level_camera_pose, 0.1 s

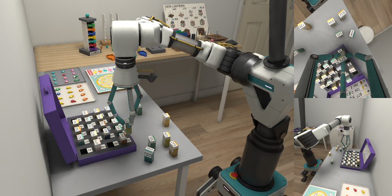R -52 474 672, 2 100 0, -64 1 -77, 18, tips 0 -17 199, 12 7 198, -13 8 199. Base. Camera 594, 1 49 87, 100 -3 0
R487618418502600500436501423018t500500500i500500500m500500500 B500500500

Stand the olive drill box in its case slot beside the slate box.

R473619415500600500441500419003t500510497i489494496m512490495
